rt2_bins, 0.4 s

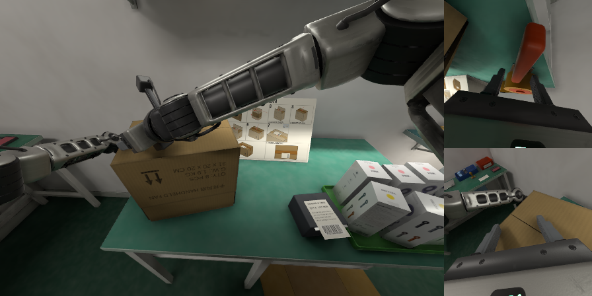R 437 218 303, 44 74 -51, 86 -51 0, 76. L 638 312 48, 49 -44 -76, 67 75 0, 54. Base. Head 0 40. Camera 124 -1 528, 77 0 -64, 0 -100 0

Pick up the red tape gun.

0 128 128 128 128 128 128 79 128 128 109 128 128 128 130 128 128 128 128 128
